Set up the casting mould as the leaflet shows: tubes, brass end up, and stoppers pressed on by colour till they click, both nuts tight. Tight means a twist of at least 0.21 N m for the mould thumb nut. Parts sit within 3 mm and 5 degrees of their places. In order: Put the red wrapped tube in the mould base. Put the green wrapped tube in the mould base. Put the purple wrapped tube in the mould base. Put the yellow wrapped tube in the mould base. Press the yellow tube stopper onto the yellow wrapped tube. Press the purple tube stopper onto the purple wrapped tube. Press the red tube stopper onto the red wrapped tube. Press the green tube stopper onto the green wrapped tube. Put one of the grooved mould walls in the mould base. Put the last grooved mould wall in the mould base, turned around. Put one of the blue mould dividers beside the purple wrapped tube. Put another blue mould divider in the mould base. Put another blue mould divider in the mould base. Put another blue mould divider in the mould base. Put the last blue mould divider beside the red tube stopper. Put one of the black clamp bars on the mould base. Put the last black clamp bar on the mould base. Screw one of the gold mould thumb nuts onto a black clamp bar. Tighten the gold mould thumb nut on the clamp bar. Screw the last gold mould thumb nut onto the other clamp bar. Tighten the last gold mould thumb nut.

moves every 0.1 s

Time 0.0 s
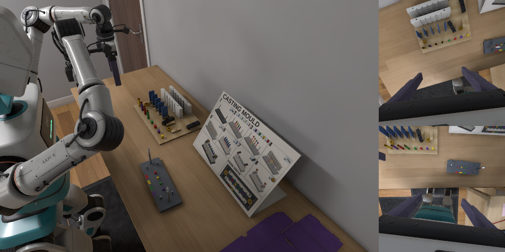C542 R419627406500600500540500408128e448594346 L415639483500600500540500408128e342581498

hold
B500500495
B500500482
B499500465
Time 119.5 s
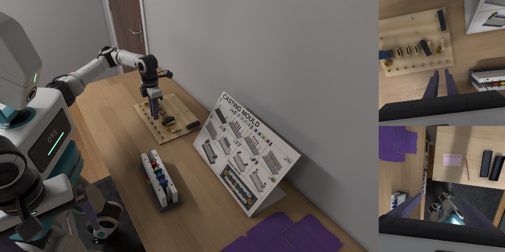C542 R432633300500600500415500447128e387600251 L458676461501600499549499413020e403626510

L492499561501499501505
L491500561501498501500
L492500562
L492500562501499500500
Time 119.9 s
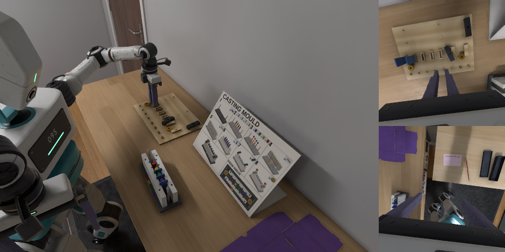C542 R432633300500600500415500447128e387600251 L454676489500600499551499414024e387630515

L492500561
L492504558501499500497
L493509552
L496513535
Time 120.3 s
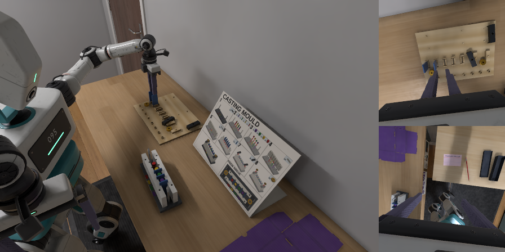C542 R432633300500600500415500447128e387600251 L450678514500600499552499414022e378631516

L499515516
L501510505
hold
hold
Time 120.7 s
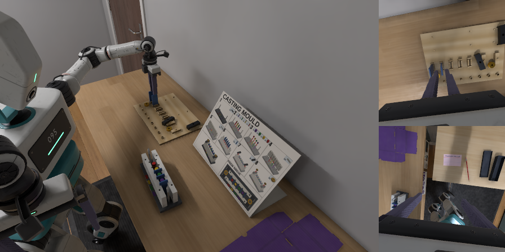C542 R432633300500600500415500447128e387600251 L450682519500600500552500414022e377631516

hold
L500500500
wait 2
L500506500
L501512500
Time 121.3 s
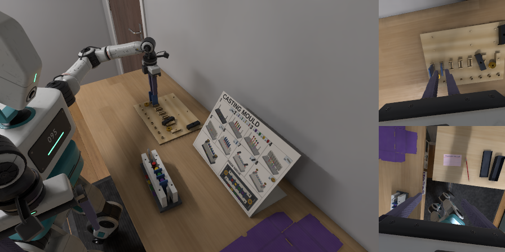C542 R432633300500600500415500447128e387600251 L450684519500600500552500414022e376631516

L500514500
L500513500500500500478
L500508500
hold
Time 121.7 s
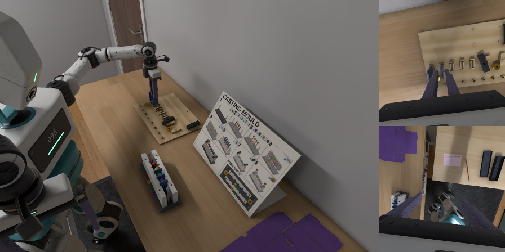C542 R432633300500600500415500447128e387600251 L450688519500600500552500414022e376632516

hold
hold
hold
hold
hold
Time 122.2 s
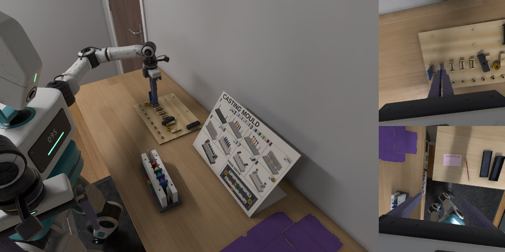C542 R432633300500600500415500447128e387600251 L450688519500600500552500414005e376632516

L500499500
L500493500
L501485498
L504479491
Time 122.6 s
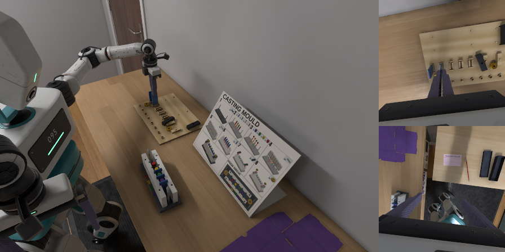C542 R432633300500600500415500447128e387600251 L450684518500600500552500414005e376631516

L509476480
L514480465500501500500
L519486452
L520491445e529494493
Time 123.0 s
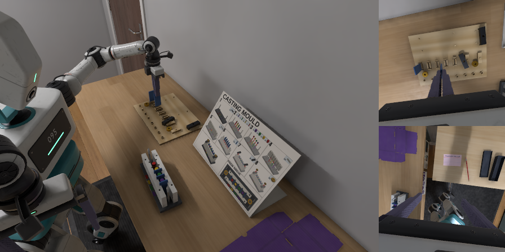C542 R432633300500600500415500447128e387600251 L457676501500600501551500414005e385630515

L518494443499501500500e529491492
L517493443
L515493442499501500500
L512494441
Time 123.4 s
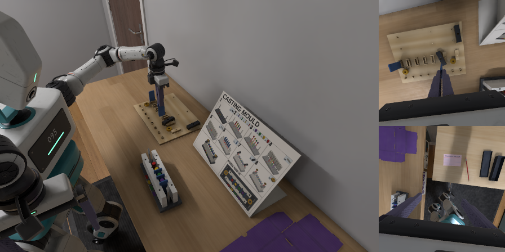C542 R432633300500600500415500447128e387600251 L465673475500600500550500413005e400626511

L511493441500502500500
L509493441
L507493441499501500500
L504493441e532487475
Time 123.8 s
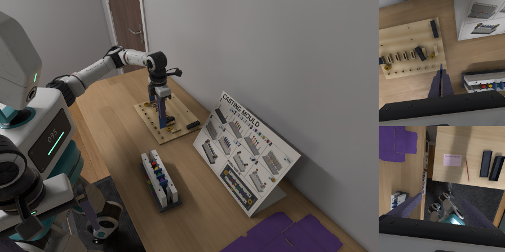C542 R432633300500600500415500447128e387599251 L468670449500600501548501412005e416623502

L503494441499501500500
L501493440499502499500
L499494440
L497493441499501500500
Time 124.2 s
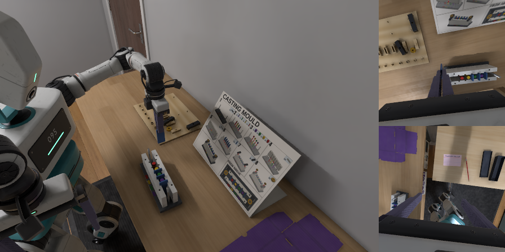C542 R432633300500600500415500447128e387599251 L469667422500600501547500412005e431618488

L495493441
L493495443e521489460
L493497449e517490461
L494502464499501500500e511496473
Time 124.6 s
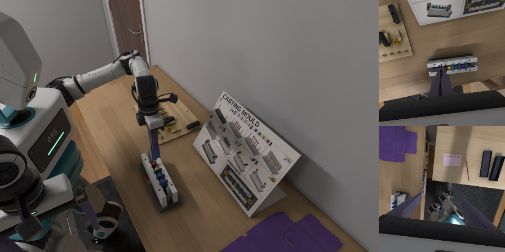C542 R432633300500600500415500447128e387600251 L466665399500600501546501411005e441613469

L497507480
L499506492
hold
hold
hold
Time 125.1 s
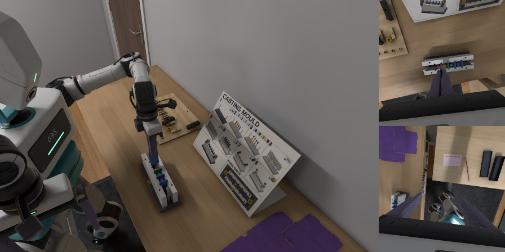C542 R432633300500600500415500447128e387600251 L465667395500600500546500411005e442614466

L500504501
L500508501
L500509500
L500509500
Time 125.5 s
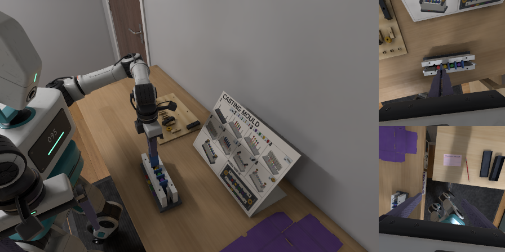C542 R432633300500600500415500447128e387600251 L465670395500600500546500411005e443615466

L501513500
L501518500
L500522500
L500524501
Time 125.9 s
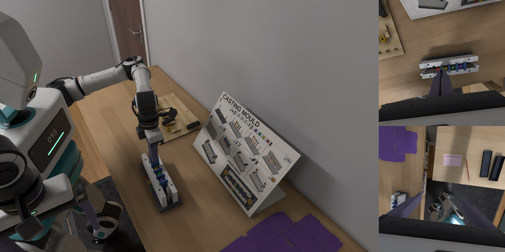C542 R432633300500600500415500447128e387600251 L465677395500600500545500411005e443619467

L500523500
L500520500
L500514500
L500509501
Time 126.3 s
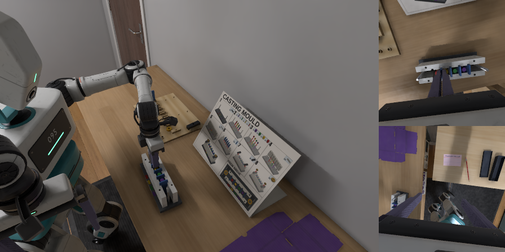C542 R432633300500600500415500447128e387600251 L465686395500600500545500411005e444623467

hold
L500501500
hold
hold
L500501500501500501515
